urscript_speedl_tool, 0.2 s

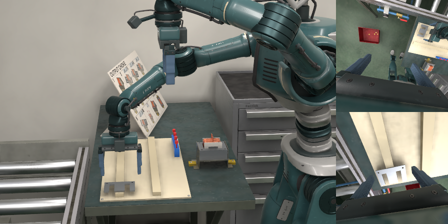R -157 729 1620, 1 100 -7, 100 0 8, 104. L -2 346 1353, 0 100 0, -7 0 100, 110. Base. Camera 788, 0 31 95, 100 1 0

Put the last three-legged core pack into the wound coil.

speedl(in_tool([-0.015, -0.018, 0.036, 0.00, 0.00, 0.00]), a=5) # right
rq_move(14) # right
speedl(in_tool([0.000, 0.000, 0.000, 0.00, 0.00, 0.00]), a=5) # left
rq_move(0) # left
set_base([0.000, 0.000, 0.00])
